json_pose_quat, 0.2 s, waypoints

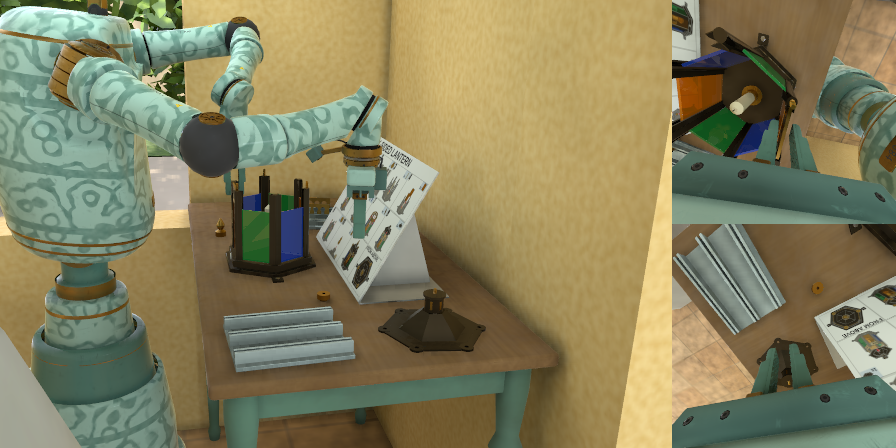R 519 -357 963, 0 0 -100, 26 97 0, 17. L 328 -6 955, 0 1 -100, -100 -1 0, 17. Base. Camera 206 -1505 1336, 22 93 -29, 97 -22 2
{"right": {"position": [0.519, -0.357, 0.963], "rotation": [0.000, -0.129, -0.992, -0.001], "gripper": 0.017}, "left": {"position": [0.328, -0.006, 0.955], "rotation": [0.003, -0.709, 0.705, 0.000], "gripper": 0.017}, "base": [0.000, 0.000, 0.000]}

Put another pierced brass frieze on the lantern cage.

{"right": {"rotation": [0.001, -0.129, -0.992, -0.001]}, "left": {"position": [0.331, -0.003, 0.981], "rotation": [0.001, -0.715, 0.699, -0.001], "gripper": 0.024}}
